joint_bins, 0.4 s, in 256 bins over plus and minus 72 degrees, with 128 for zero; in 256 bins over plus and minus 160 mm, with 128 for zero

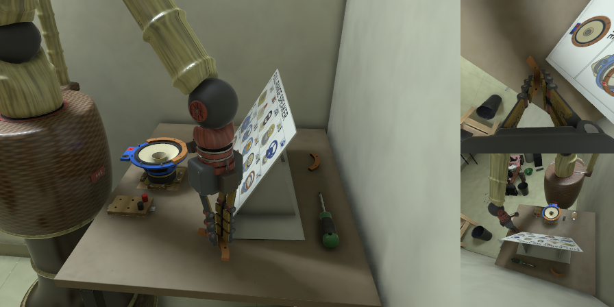R joints 17 31 32 76 0 40 18, 645 -193 59, 1 -1 -100, 58 81 0, 14. Torso joints 244. Camera 828 -681 539, -26 83 -49, 95 30 -1

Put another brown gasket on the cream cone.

126 117 131 139 129 125 99 18 128
